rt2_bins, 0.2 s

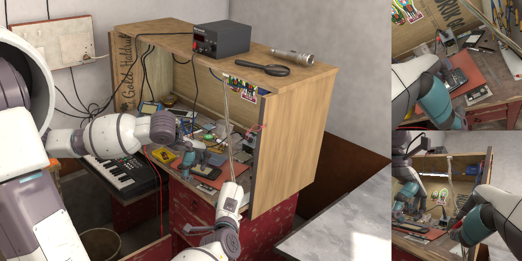R 669 -167 831, 61 61 -50, 57 11 82, 0, tips 21 43 153, 24 70 155, 9 56 79. L 684 2 805, 3 -12 -99, -98 -21 -1, 32, tips 24 -21 140, 24 -93 138, 9 -54 93. Base. Camera -74 -853 1592, 58 66 -47, 76 -65 3

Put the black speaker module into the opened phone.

0 128 128 128 128 128 128 255 128 128 128 128 128 128 128 128 128 130 123 123 128 128 128 206 127 125 127 128 134 128 128 128 128 128 128 128
